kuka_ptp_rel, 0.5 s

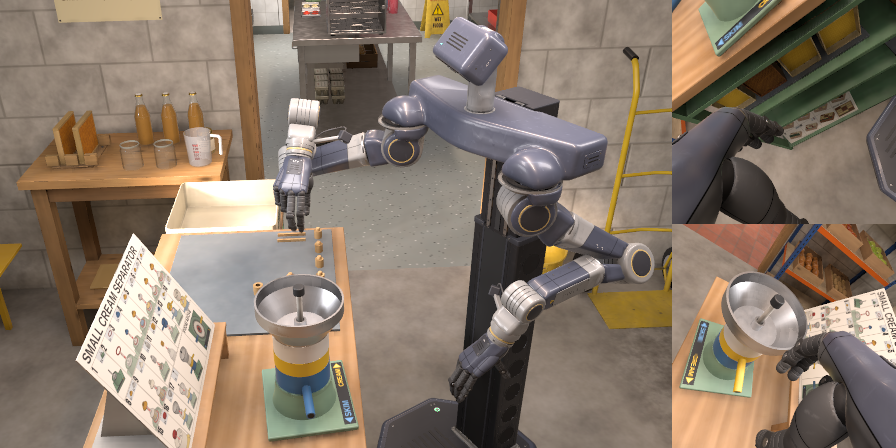R joints 43 77 -45 111 81 -100 13, 430 -128 365, 0 1 -100, 71 71 1, 60, tips 16 9 125, 24 84 126, 7 84 125, -10 40 66, -22 39 59. L joints -28 -53 38 134 40 -67 -24, 204 253 50, -23 7 -97, -89 39 23, 96, tips 15 12 123, 21 -106 124, 4 -106 125, -13 -107 121, -28 -104 102. Torso joints 619. Base. Camera 1064 1042 1093, -46 -74 -49, -84 54 -2

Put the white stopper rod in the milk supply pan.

END
